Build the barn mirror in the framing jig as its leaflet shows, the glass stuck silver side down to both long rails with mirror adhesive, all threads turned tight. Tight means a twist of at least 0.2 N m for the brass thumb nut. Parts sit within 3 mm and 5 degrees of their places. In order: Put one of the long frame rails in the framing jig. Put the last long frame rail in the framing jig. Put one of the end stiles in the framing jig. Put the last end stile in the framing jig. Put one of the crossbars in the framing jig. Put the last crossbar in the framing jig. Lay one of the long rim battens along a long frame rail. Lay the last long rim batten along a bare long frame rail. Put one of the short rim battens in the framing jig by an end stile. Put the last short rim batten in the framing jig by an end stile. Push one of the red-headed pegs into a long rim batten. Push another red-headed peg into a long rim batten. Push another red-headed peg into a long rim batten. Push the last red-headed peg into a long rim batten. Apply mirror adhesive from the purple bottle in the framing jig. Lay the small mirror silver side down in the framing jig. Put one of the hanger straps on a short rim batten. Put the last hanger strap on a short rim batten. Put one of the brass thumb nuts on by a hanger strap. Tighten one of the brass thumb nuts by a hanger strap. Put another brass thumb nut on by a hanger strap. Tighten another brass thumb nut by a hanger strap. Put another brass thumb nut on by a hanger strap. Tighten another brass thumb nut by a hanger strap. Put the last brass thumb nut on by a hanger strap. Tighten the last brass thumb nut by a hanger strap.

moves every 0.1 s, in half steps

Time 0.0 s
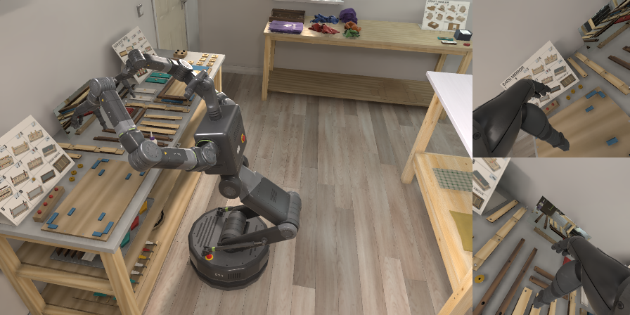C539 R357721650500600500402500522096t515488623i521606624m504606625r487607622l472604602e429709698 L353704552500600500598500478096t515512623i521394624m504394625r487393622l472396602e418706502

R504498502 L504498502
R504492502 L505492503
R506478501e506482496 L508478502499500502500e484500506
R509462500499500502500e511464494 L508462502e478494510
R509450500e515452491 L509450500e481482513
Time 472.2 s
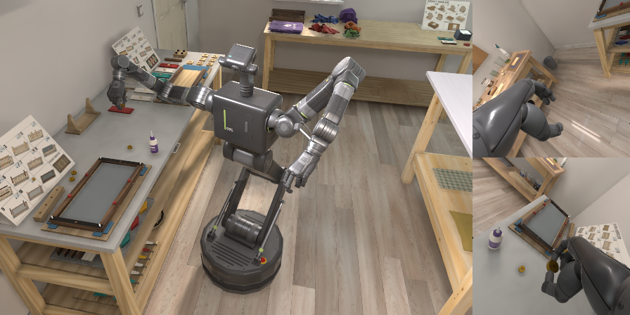C539 R361729627499600500493500400010t518530605i518565608m507544563r490538558l478541552e409732679 L555717475500600500576500565046t515484624i524423625m506423625r490460566l478461560e608646554

R528528438498460499500e496494498
R528526440498462499500
R528528440500462500500
R528528440499462502500
R528528438498460499500
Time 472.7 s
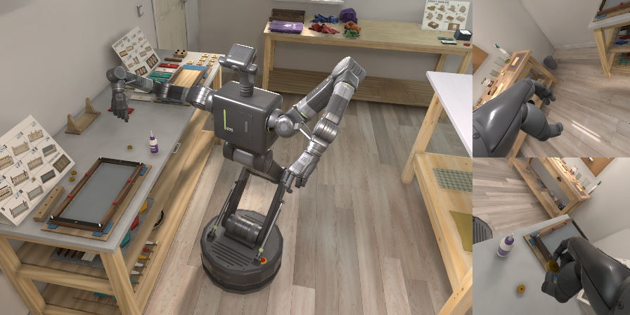C539 R368737613499600500525500403010t518530605i518565608m507544563r490538558l478541552e406730677 L555717475500600500576500565046t515484624i524423625m506423625r490460566l478461560e608646554

R528526440498460499500
R528526440500462500500
R529528441500462500500
R528528440498462499500
R528528440498462499500
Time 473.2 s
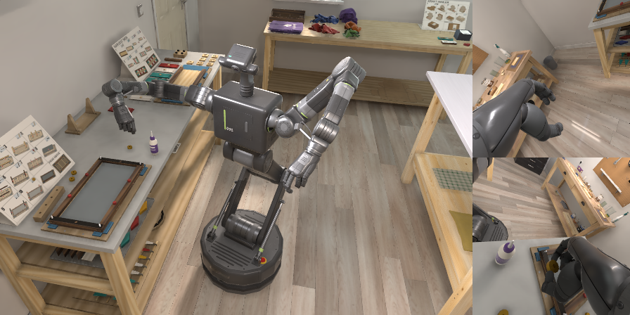C539 R376745596500600499560499420010t518530605i518565608m507544563r490538558l478541552e400724672 L555717475500600500576500565046t515484624i524423625m506423625r490460566l478461560e608646554

R528528440500462500500
R528528440500462500500
R528528440498460499500
R529528441498460499500
R528530440499462502500
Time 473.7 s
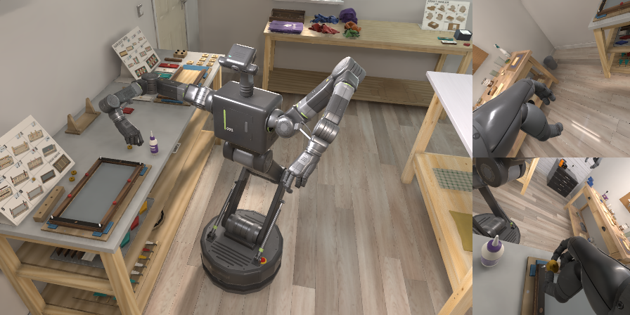C539 R383753581500600499585499447010t518530605i518565608m507544563r490538558l478541552e392711662 L555717475500600500576500565046t515484624i524423625m506423625r490460566l478461560e608646554

R525546445499466502500
R521562455498472499500
R513560473498482499500
R505544489e494488480
R501524498
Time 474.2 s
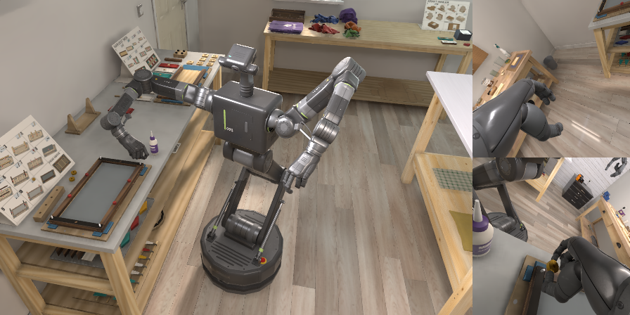C539 R387767573500600499593499463010t518530605i518565608m507544563r490538558l478541552e387702649 L555717475500600500576500565046t515484624i524423625m506423625r490460566l478461560e609646554

hold
R500500500500500500500
R501498498
hold
R501502498
R501508498498500499500
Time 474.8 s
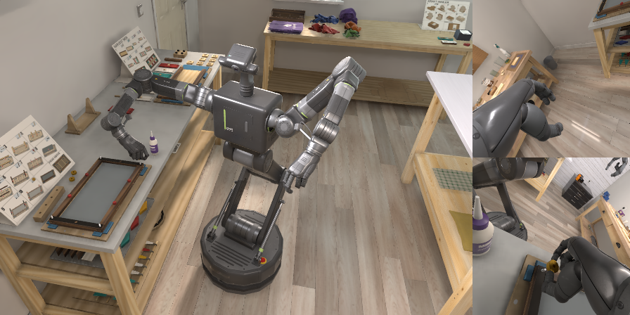C539 R387767573500600498593499463010t518530605i518565608m507544563r490538558l478541552e387702649 L555717475500600500576500565046t515484624i524423625m506423625r490460566l478461560e609646554

R500510500496500498500
R498510499496500498500
R498508499496500498500
R501508498496500498500
R501510498496500498500
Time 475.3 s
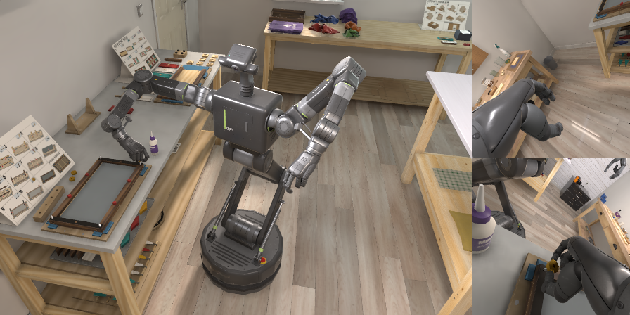C539 R387770573502600495593497463010t518530605i518565608m507544563r490538558l478541552e387703650 L555717475500600500576500565046t515484624i524423625m506423625r490460566l478461560e609646554

R501510498
R498508499498500499500
R498508499e500494496
R500510500e499492493
R501508498
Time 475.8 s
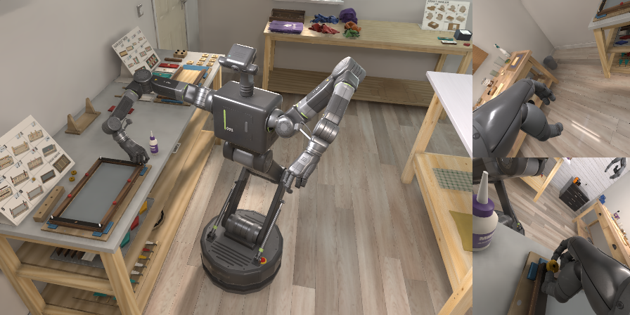C539 R387773573502600494593495463010t518530605i518565608m507544563r490538558l478541552e387703649 L555717475500600500576500565046t515484624i524423625m506423625r490460566l478461560e609646554

R501508498
R501508498
hold
hold
hold
R499500497501512498500
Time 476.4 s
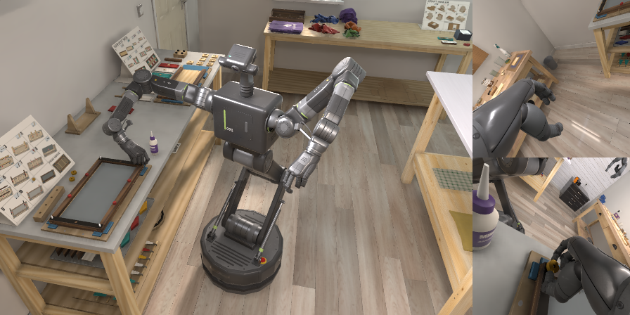C539 R387774573502600493593495463010t518530605i518565608m507544563r490538558l478541552e387703649 L555717475500600500576500565046t515484624i524423625m506423625r490460566l478461560e609646554

R499500497501528498500
R501500498502560496500
R501500498503590495500
R501500498502604492500e553596595
R501500498502604492500
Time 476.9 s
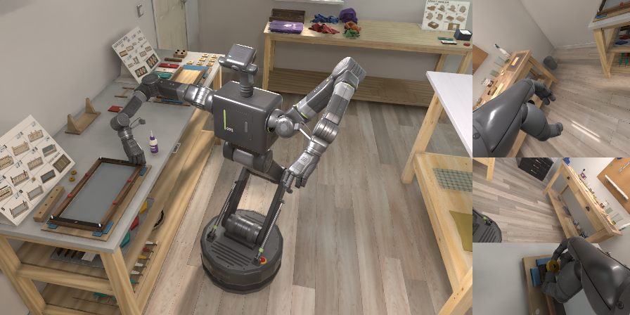C539 R387775573503600493555493417009t518530605i518565608m507544563r490538558l478541552e395717666 L555717475500600500576500565046t515484624i524423625m506423625r490460566l478461560e608646554

R501500498503598495500
R500500496503592495500
R502500496503588495500e538550528
R502500496503586495500
R501500494503586495500
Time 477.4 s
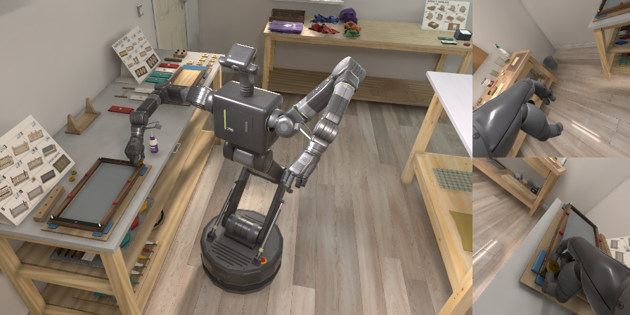C539 R387775574503600493474494404010t517530605i518565608m507544563r490538558l478541552e406731676 L555717475500600500576500565046t515484624i524423625m506423625r490460566l478461560e608646554

R500500496504586495500i500498500
R500500496505590494500
R500500496503588495500
R498500495503574497500
R498500495504566495500
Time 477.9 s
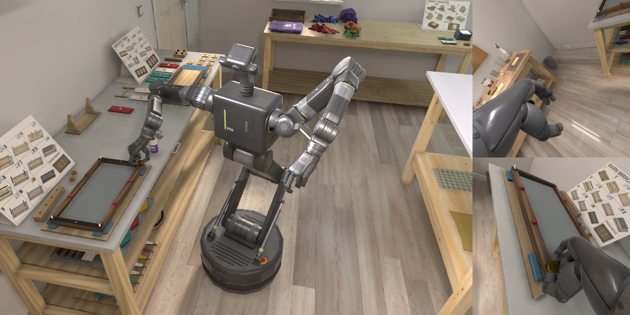C539 R388775573503600492415498447010t517530606i518565608m507544563r490538558l478541552e398725669 L555717475500600500576500565046t515484624i524423625m506423625r490460566l478461560e608646554

R497500497504564495500
R494498499506572496500e447332381
R494498499506580496500
R496500498507588494500
R496498498505598494500
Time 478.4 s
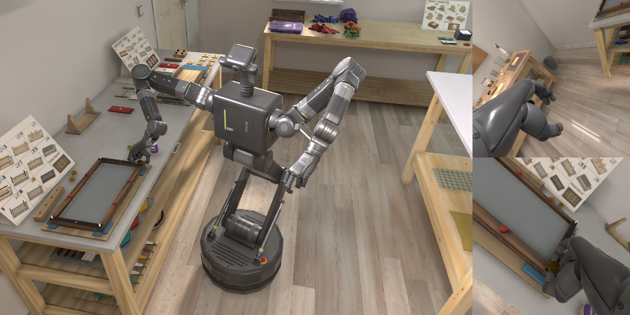C539 R387775573502600492401503512010t517530606i518565609m507544563r490538558l478541552e387692640 L555717475500600500576500565046t515484624i524423625m506423625r490460566l478461560e608646554

R496498498505590494500
R499498497504554495500
hold
hold
hold
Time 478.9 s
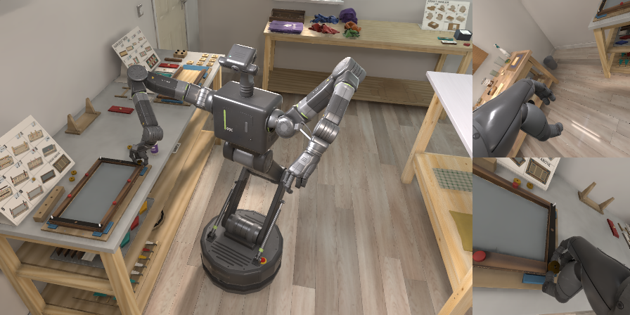C539 R387774573502600492414506551010t517530606i518565609m507544563r490538558l478541552e386687627 L555717475500600500576500565046t515484624i524423625m506423625r490460566l478461560e609646554

R498500499
hold
R496502500
R495502502
Ri500498500
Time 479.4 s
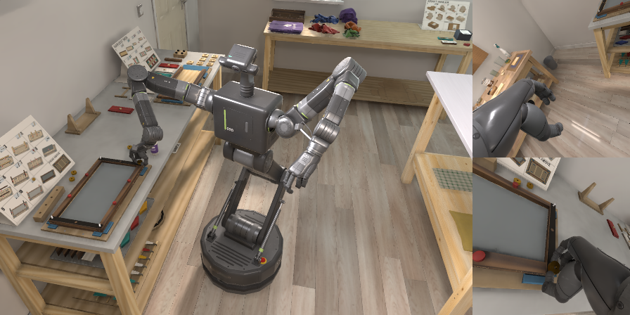C539 R387775573502600493414505551010t517530606i518565608m507544563r490538558l478541552e386687627 L555717475500600500576500565046t515484624i524423625m506423625r490460566l478461560e609646554

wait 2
Rt500502499i500499500
Rt500501500
Rt500499500i500501500
Rt500499500i500502500
Rt500498500i500503500
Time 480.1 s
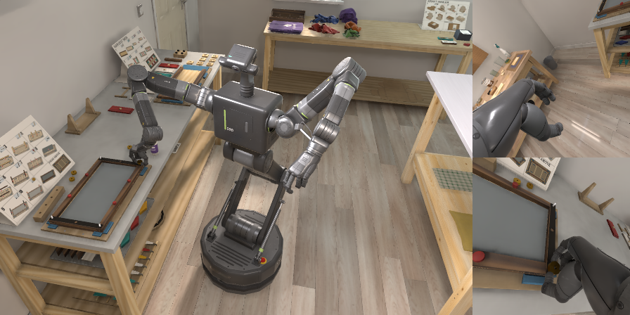C539 R387775573502600493414505551012t517528606i517566609m507544563r490538558l478541552e386687627 L555717475500600500576500565046t515484624i524423625m506423625r490460566l478461560e609646554

Rt500497500i500503500
Rt499494500i499506499m500500502r500500502l500499502
Rt499491501i499506499m500500506r500501504l501498503
Rt499494500i499505499m500498507r500500503l500499505
Rt500498500i500502500m500499507r500501505
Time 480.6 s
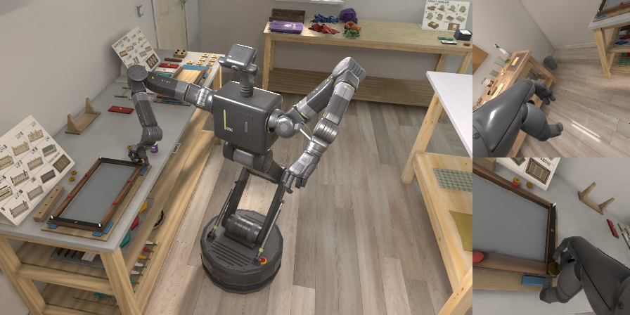C539 R387775573502600493414505551024t516519606i516574608m507543570r490538562l478539556e386687628 L555717475500600500576500565046t515484624i524423625m506423625r490460566l478461560e608646554

Rt500501500m500500505l500500502
Rr500501503l500500502
R500498500i500499500r500501501
R500496500m500500501r500501501l501500502
R499492502
R499486502
